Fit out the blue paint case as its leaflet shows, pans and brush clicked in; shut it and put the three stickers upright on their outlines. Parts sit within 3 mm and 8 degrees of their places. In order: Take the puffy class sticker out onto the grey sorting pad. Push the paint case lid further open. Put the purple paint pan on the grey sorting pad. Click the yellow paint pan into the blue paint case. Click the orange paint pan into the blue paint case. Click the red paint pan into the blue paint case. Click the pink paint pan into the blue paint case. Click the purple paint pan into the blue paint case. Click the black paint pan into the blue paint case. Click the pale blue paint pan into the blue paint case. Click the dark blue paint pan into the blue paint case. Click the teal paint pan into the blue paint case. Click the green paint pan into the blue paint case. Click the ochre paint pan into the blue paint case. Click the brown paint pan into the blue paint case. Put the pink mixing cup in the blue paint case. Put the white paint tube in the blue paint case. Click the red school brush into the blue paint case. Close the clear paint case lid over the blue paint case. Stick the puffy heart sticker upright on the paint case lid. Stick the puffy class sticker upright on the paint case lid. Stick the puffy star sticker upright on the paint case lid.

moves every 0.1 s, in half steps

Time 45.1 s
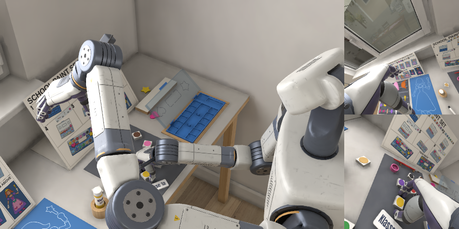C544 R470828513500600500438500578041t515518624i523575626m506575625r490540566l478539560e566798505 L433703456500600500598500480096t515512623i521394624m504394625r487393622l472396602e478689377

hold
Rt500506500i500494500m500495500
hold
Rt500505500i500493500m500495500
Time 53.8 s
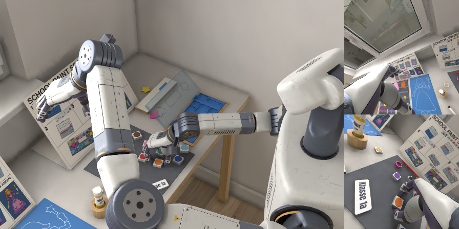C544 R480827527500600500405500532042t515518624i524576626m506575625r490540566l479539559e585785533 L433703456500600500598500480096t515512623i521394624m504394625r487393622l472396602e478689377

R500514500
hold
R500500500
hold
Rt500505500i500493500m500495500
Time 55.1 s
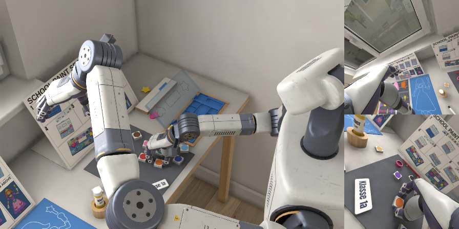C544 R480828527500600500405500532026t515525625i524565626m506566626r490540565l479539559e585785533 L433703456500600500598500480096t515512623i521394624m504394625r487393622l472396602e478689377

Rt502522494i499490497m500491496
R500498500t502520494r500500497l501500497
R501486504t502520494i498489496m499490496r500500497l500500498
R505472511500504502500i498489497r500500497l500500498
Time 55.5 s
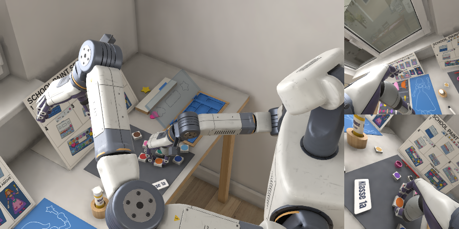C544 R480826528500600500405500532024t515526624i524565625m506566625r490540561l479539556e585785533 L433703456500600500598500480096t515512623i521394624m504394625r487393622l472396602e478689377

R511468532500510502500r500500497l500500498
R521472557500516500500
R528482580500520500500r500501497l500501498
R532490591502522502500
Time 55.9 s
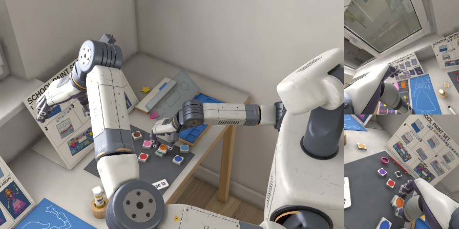C544 R485821541499600500410499544024t515526624i523565626m506566625r491540558l479540553e589781537 L433703456500600500598500480096t515512623i521394624m504394625r487393622l472396602e478689377

R537496594508520507500
R537496594513514514500r499501499l500501498
R536496592518508519500
R535496586521506522500e561482497
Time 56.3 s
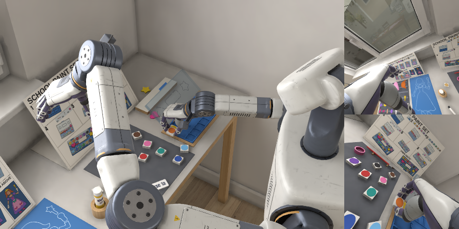C544 R492820561489599511415485551024t515526624i523565626m506566625r490541557l478541551e600777539 L433703456500600500598500480096t515512623i521394624m504394625r487393622l472396602e478689377

R534500581521504522500r500501499l500501499
R532504571521502520500
R523514550516502515500
R515520530510502510500
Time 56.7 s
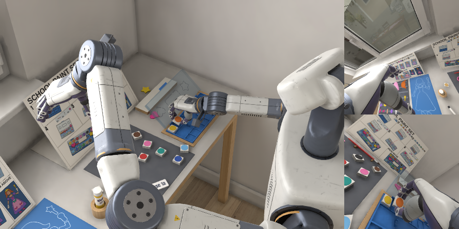C544 R498821574477594523419468550024t515526624i523565626m506566625r490542556l478542551e610776536 L433703456500600500598500480096t515512623i521394624m504394625r487393622l472396602e478689377

R505516513505500505500
R501506504502500502500
hold
hold
hold
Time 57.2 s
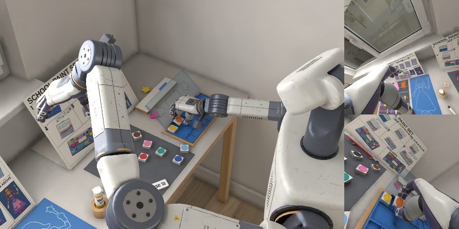C544 R498823576476594525420466549024t515526624i523565626m506566625r490542556l478542551e610777534 L433703456500600500598500480096t515512623i521394624m504394625r487393622l472396602e478689377

hold
R498506500498504502500
R498514500497508503500
R498516500496506501500
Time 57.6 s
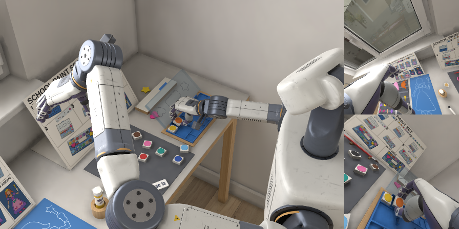C544 R498825576475594524422466552024t515526624i523565626m506566625r490542556l478542551e609780532 L433703456500600500598500480096t515512623i521394624m504394625r487393622l472396602e478689377

R500514500
R500508498
hold
R499502496t501520494m500491497r500501500
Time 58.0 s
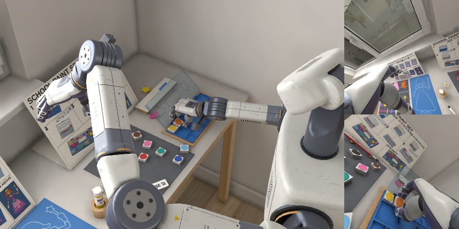C544 R498826575475594524422466553024t515526624i523565626m506566625r490542556l478542551e609780531 L433703456500600500598500480096t515512623i521394624m504394625r487393622l472396602e478689377

R501502496
hold
hold
Rt501515496i499491497m500492497
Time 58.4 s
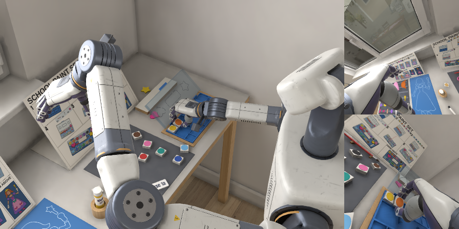C544 R498826575475594524422466553024t515526624i523566626m506566625r490543556l478542551e609781530 L433703456500600500598500480096t515512623i521394624m504394625r487393622l472396602e478689377

Rt500505499i500497499m500497499
Rt500499500i500501500m500501500
Rt500497500i500503500m500503500
Rt500495500i500505500m500505500
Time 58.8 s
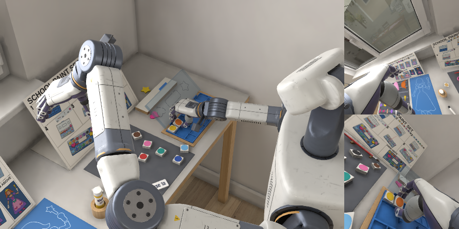C544 R498826575475594524422466553030t515524624i524568626m507570625r490543556l478542551e609781530 L433703456500600500598500480096t515512623i521394624m504394625r487393622l472396602e478689377

Rt500492500i500510500m500508500r500498503l500498503
Rt500495500i500510500m500506500r500497504
Rt501495501i500505500m500503500r500498506l501498506
Rt501495501i500500499l501500504
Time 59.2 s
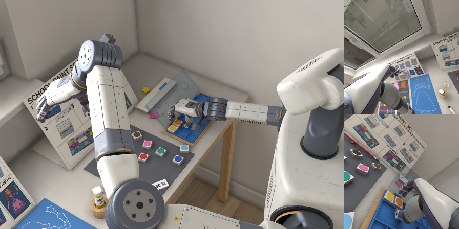C544 R498826575475594524422466553041t515521624i524577626m507576625r490540562l478540556e609781530 L433703456500600500598500480096t515512623i521394624m504394625r487393622l472396602e478689377

Ri500498500m500499500l500500502
R500502500498500498500t501494500r500500502l500500502
R504500499490498492500r500500502
R510496498484496483500r500500502
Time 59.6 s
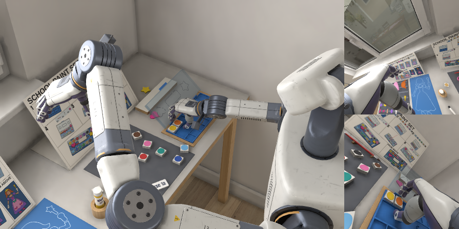C544 R499826574479596519420472553043t515517624i524576626m507575625r490540564l478540558e609779533 L433703456500600500598500480096t515512623i521394624m504394625r487393622l472396602e478689377

R512494497481494478500r500500502l500500501
R512492497478494476500t500501500
R512490497478496476500t499503500
R511492495481496478500l501499501
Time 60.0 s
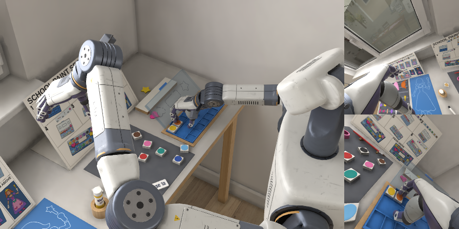C544 R502824573496600504415494553043t515517624i524575626m507575625r490540566l478540559e607767545 L433703456500600500598500480096t515512623i521394624m504394625r487393622l472396602e478689377

R507502496487496486500
R502514500t500501500
R500520500
R502526500
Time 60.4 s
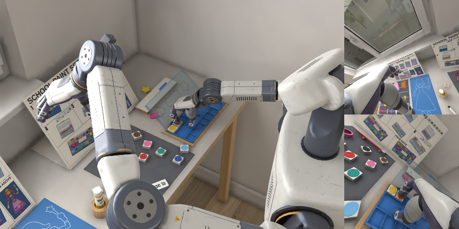C544 R502825573498600501414498552041t515518624i523574625m506574625r490540566l479539560e605764548 L434702455500600500598500480096t515512623i521394624m504394625r487393622l472396602e478689377

R504526499m500502501
hold
R504524499m500504501
Ri501503501
R504520499m500505502
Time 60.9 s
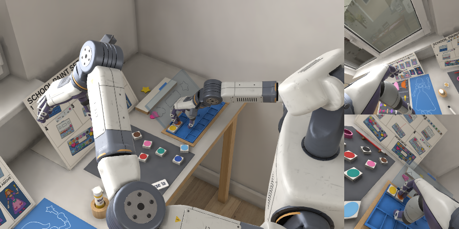C544 R502825573497600501414497552040t515518624i523574625m506573624r490540566l479539560e605765547 L434702455500600500598500480096t515512623i521394624m504394625r487393622l472396602e478689377

R503498497i501504501
R496474491m500505502
R471460471499496496500
R452458447500492498500i500499500m500499500
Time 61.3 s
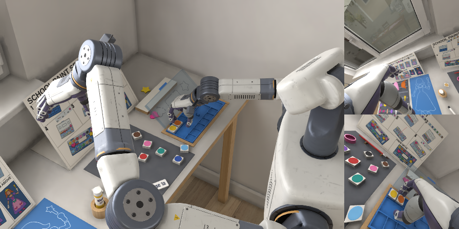C544 R499820568500600500414500550044t515518624i524577626m506578626r490540566l479539560e604763549 L433703456500600500598500480096t515512623i521394624m504394625r487393622l472396602e478689377

R438472432500490500500m500497499
R435490428500492500500
R433500427500492500500
R433502427500490500500i500499500
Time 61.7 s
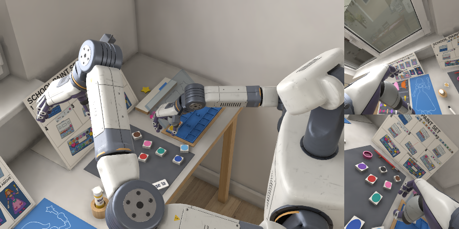C544 R485818553500600500411500545042t515518624i524576626m506575625r490540566l479539560e592770547 L433703456500600500598500480096t515512623i521394624m504394625r487393622l472396602e478689377

R433500427500490500500
R432500425500492500500
R435504428500492500500
R443510437500492500500
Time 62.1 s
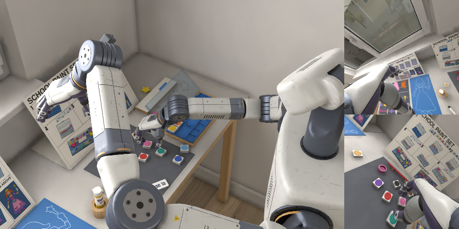C544 R471818538500600500408500539042t515518624i524575626m506575625r490540566l479539560e577778541 L433703456500600500598500480096t515512623i521394624m504394625r487393622l472396602e478689377

R460520458
R478528476
R492520490498498502500
hold
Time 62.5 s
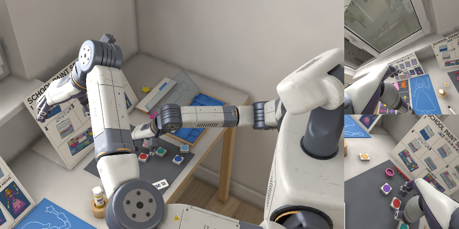C544 R466822533500600500407500537042t515518624i524575626m506575625r490540566l479539560e571781537 L433703456500600500598500480096t515512623i521394624m504394625r487393622l472396602e478689377

hold
hold
R500514502
R502524502
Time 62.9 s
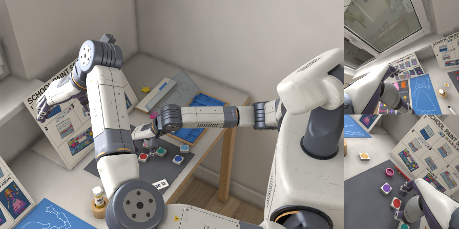C544 R466824533500600500407500537042t515518624i524575626m506575625r490540566l479539560e571782537 L433703456500600500598500480096t515512623i521394624m504394625r487393622l472396602e478689377

R502528502
R500524500
R500516500
hold
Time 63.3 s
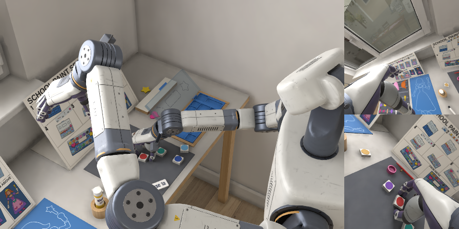C544 R467828533500600500407500537042t515518624i524575626m506575625r490540566l479539560e572783535 L433703456500600500598500480096t515512623i521394624m504394625r487393622l472396602e478689377

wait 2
Rt500505500i500493500m500495500
hold
Ri500493500m500495500
Rt500504500i500493500m500495500
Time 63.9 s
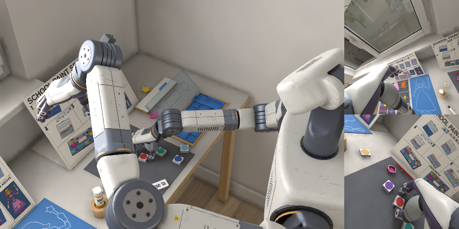C544 R467828533500600500407500537031t515523624i524568626m506570625r490540566l479539560e572783535 L433703456500600500598500480096t515512623i521394624m504394625r487393622l472396602e478689377

Rt500504500i500493500m500495500
Rt500501500i499498499m500495500
Rt500499500i499499499m500495500
Rt501508498i499493498m500497498r500500499l500500499
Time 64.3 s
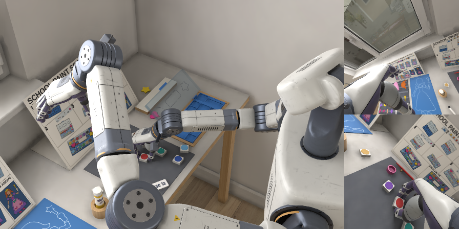C544 R467828533500600500407500537028t515522625i524565626m506565626r490540566l479539560e572783535 L433703456500600500598500480096t515512623i521394624m504394625r487393622l472396602e478689377

Rt502517496i499490498m500495497r500500497l500500498
Rt502523494i499488497m500493497l501500497
R500490500r500500497
R500476500502502500500m499492497r500500497l501501497
